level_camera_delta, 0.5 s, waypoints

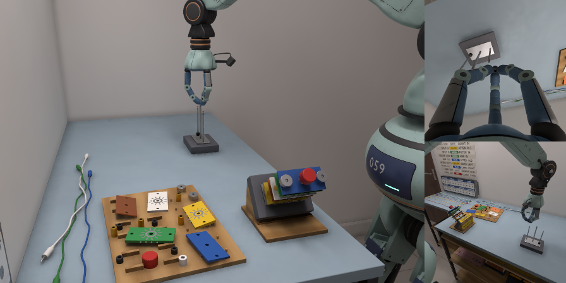R -34 235 1108, 0 100 -3, -51 -2 -86, 6, tips 0 -13 147, 11 7 147, -6 3 146. Base. Camera 405, 0 32 95, 100 0 0

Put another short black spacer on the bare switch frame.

R502511513501496500494t500503499i497495498m501499499 B500500500
